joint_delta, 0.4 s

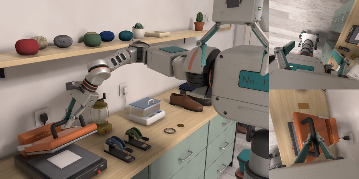R joints 68 106 -71 122 -144 87 173, 410 -689 253, 35 -42 -83, -1 -89 45, 16. L joints 137 1 -85 81 -87 124 -137, 336 -63 551, 0 0 -100, 0 -100 0, 144. Torso joints 327. Camera 980 161 697, -73 -61 -29, -64 77 0

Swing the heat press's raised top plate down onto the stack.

R784480182495484487513484 L501497498496500501497500
